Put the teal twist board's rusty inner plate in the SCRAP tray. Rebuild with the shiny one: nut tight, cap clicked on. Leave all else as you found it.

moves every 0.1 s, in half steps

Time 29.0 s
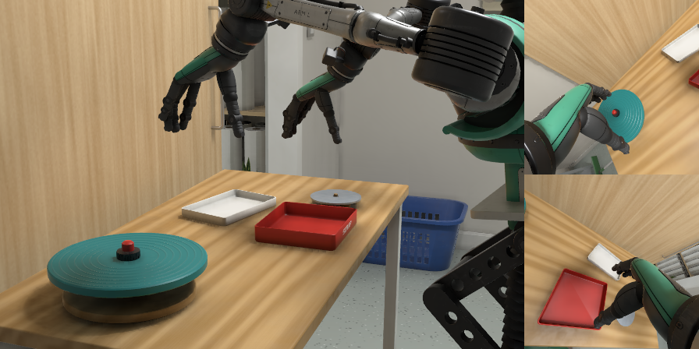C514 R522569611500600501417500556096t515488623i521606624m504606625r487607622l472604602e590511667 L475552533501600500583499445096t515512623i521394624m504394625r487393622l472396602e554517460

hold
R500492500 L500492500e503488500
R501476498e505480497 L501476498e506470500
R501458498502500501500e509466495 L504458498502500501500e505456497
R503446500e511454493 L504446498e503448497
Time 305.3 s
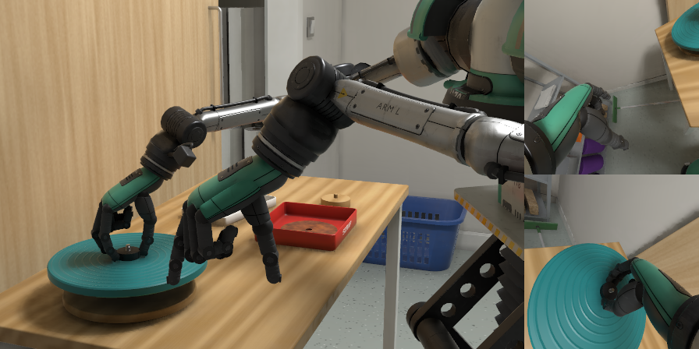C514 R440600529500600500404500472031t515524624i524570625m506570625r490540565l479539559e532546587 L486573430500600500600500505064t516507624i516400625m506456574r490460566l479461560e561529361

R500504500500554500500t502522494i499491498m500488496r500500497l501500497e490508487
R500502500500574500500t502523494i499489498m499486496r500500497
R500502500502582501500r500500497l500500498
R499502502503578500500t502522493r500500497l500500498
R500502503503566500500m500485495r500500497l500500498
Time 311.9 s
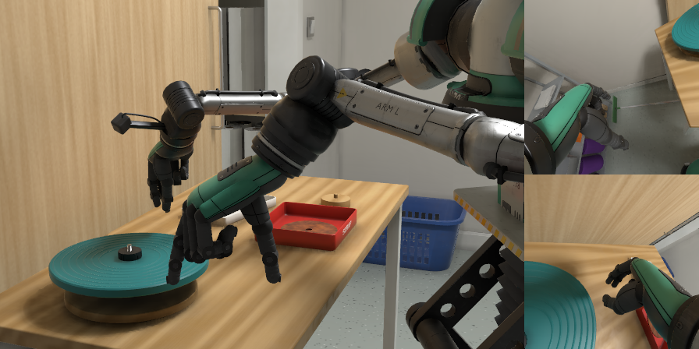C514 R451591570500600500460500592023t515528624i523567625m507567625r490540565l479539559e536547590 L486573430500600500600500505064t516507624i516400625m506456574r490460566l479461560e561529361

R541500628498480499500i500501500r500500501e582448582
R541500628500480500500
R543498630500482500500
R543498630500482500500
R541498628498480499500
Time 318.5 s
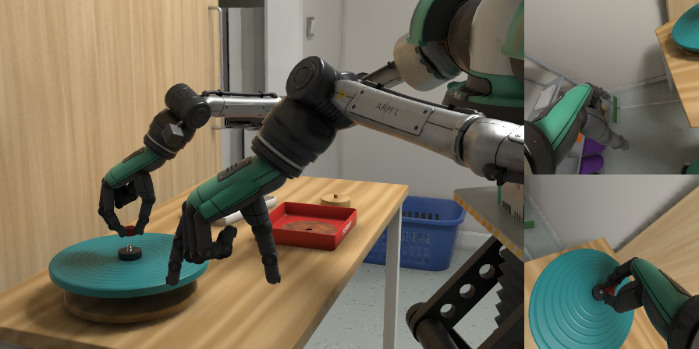C514 R441592530501600500400501493012t515533624i523558625m506561626r490543556l478542551e532550585 L486573430500600500600500505064t516507624i516400625m506456574r490460566l479461560e561529361

R500514494499498502500t499509498i500499500m500492497
hold
Rm499492496
hold
hold
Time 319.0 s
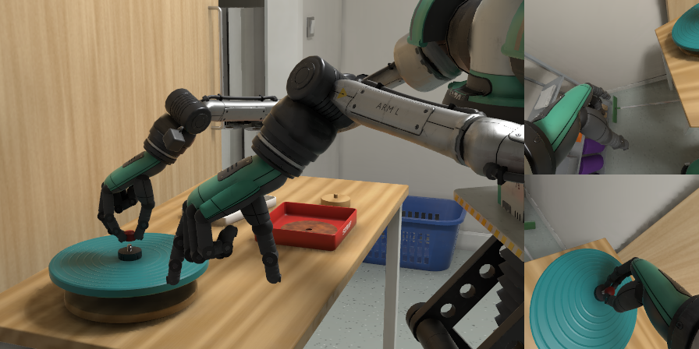C514 R441593530500600500400500493012t515532624i523558625m506561625r490543556l478542551e532550584 L486573430500600500600500505064t516507624i516400625m506456574r490460566l479461560e561529361

R499502502
R497502500
R497504500
R498506499
R500510500
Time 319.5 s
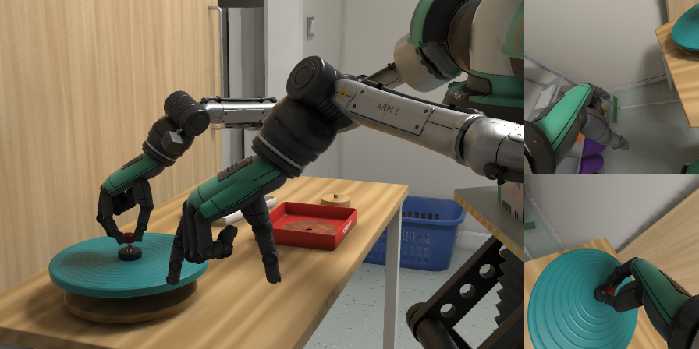C514 R440594530500600500400500493012t515532624i523558625m506561625r490543556l478542551e532551584 L486573430500600500600500505064t516507624i516400625m506456574r490460566l479461560e561529361

R501510498
R500512500
R500512500
hold
Rt500511496i500498499m500492497
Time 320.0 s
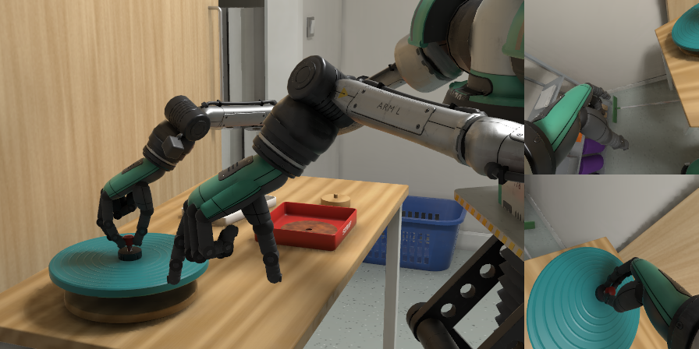C514 R440596530500600500400500493011t514533624i523557625m506561625r490543556l478542551e533551584 L486573430500600500600500505064t516507624i516400625m506456574r490460566l479461560e561529361

Rt501513496m500491497
Ri500498499
Rt500510497m500493497
R500510500t500503499i500499500m500497499
R500512500t500499500i500501500m500500499
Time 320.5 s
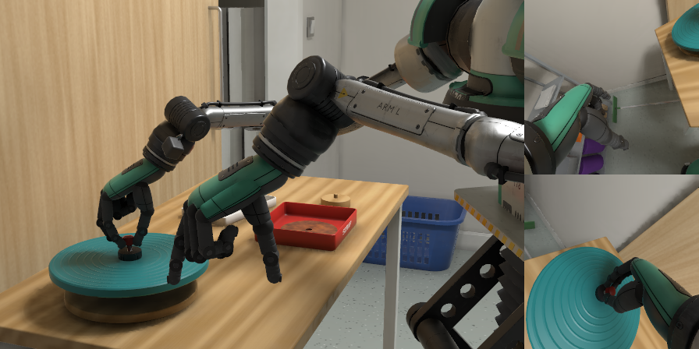C514 R440596530500600500400500493012t514532624i524557624m506561625r490543556l478542551e533552584 L486573430500600500600500505064t516507624i516400625m506456574r490460566l479461560e561529361

Rt500499500i500502500m500501500
Rt500498500i500503500m500502500
Rt500498500i500503500m500502500
Rt500498500i500503500m500503500
R500492500m500503500
